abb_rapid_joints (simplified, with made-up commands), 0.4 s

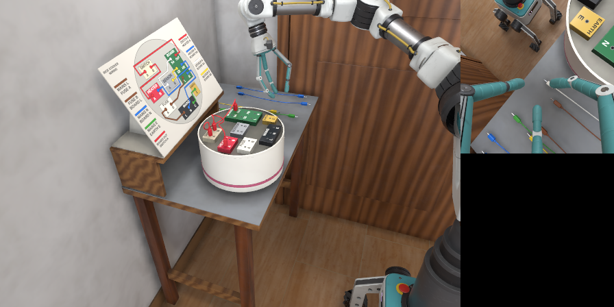R joints 125 48 -108 75 123 -109 25, 602 -358 928, -36 16 -92, 93 11 -35, 44, tips 0 -29 200, 24 14 199, -25 14 200. Torso joints 197. Base. Camera 351 764 1553, 29 -73 -61, -94 -32 -7
MoveAbsJ [125.3,48.1,-107.5,75.5,123.2,-108.9,25.0], v10, fine, tool0;
g_MoveTo 44.3;
Set_thumb [0.0,-28.8,199.6];
Set_index [24.5,14.2,199.3];
Set_middle [-24.8,14.2,199.6];
Set_torso [197.3];
Set_base [0.0,0.0,0.0];

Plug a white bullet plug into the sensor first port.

MoveAbsJ [113.2,41.2,-110.1,67.5,123.0,-105.3,23.0], v300, fine, tool0;
g_MoveTo 47.9;
Set_thumb [0.0,-30.3,199.5];
Set_index [26.4,15.3,199.2];
Set_middle [-26.7,15.6,199.6];
Set_base [0.1,-0.1,0.0];
